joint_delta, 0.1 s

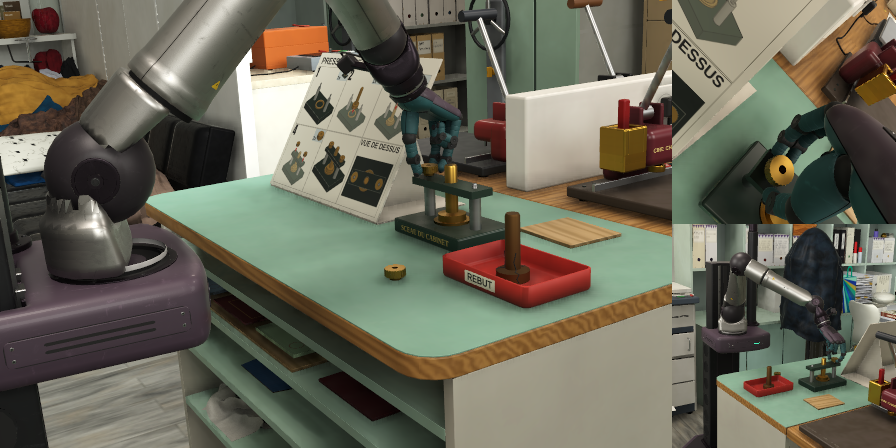R joints 14 44 55 92 -69 38 51, 598 234 108, -2 -2 -100, 94 33 -3, 31, tips 15 23 124, 24 69 125, 6 69 125, -10 42 57, -21 40 52. Torso joints 621. Camera -53 -908 382, 38 89 -27, 91 -41 -7

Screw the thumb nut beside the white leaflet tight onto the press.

R621654690451586537035501t500501501i500500500m500500500r500499505l500499504
